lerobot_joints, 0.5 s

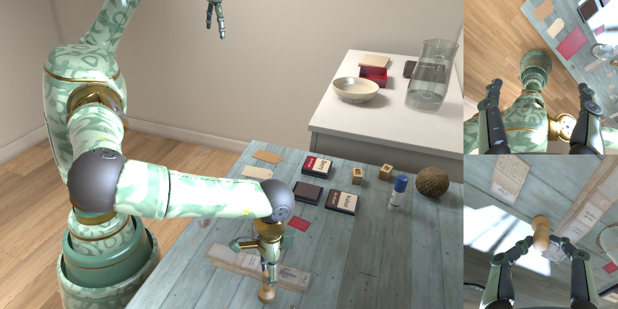R joints 41 103 -49 94 100 -73 -85, 289 -491 63, 0 0 -100, 19 98 0, 15, tips 0 -13 96, 0 14 97. L joints 157 1 -112 63 -31 103 -33, 354 -51 387, 0 0 -100, 0 -100 0, 83, tips 0 50 96, 0 -49 97. Torso joints 246. Camera 75 -867 596, 31 78 -54, 93 -37 0
{"right_j1.pos": 40.6, "right_j2.pos": 103.4, "right_j3.pos": -48.9, "right_j4.pos": 94.3, "right_j5.pos": 100.3, "right_j6.pos": -73.1, "right_j7.pos": -84.8, "right_grip.pos": 18, "right_thumb_x.pos": 0.0, "right_thumb_y.pos": -12.7, "right_thumb_z.pos": 96.3, "right_index_x.pos": 0.0, "right_index_y.pos": 13.6, "right_index_z.pos": 96.5, "left_j1.pos": 156.6, "left_j2.pos": 0.6, "left_j3.pos": -111.5, "left_j4.pos": 62.9, "left_j5.pos": -30.8, "left_j6.pos": 102.6, "left_j7.pos": -32.5, "left_grip.pos": 100, "left_thumb_x.pos": 0.0, "left_thumb_y.pos": 49.7, "left_thumb_z.pos": 96.4, "left_index_x.pos": 0.0, "left_index_y.pos": -49.3, "left_index_z.pos": 96.7, "t1.pos": 246.1}

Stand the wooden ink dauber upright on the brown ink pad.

{"right_j1.pos": 42.1, "right_j2.pos": 105.0, "right_j3.pos": -44.8, "right_j4.pos": 94.2, "right_j5.pos": 101.7, "right_j6.pos": -78.8, "right_j7.pos": -85.2, "right_grip.pos": 1, "right_thumb_x.pos": 0.0, "right_thumb_y.pos": -0.9, "right_thumb_z.pos": 91.3, "right_index_x.pos": 0.0, "right_index_y.pos": -2.8, "right_index_z.pos": 89.4, "left_j1.pos": 156.6, "left_j2.pos": 0.6, "left_j3.pos": -111.5, "left_j4.pos": 62.9, "left_j5.pos": -30.8, "left_j6.pos": 102.6, "left_j7.pos": -32.5, "left_grip.pos": 100, "left_thumb_x.pos": 0.0, "left_thumb_y.pos": 49.7, "left_thumb_z.pos": 96.4, "left_index_x.pos": 0.0, "left_index_y.pos": -49.3, "left_index_z.pos": 96.7, "t1.pos": 246.1}
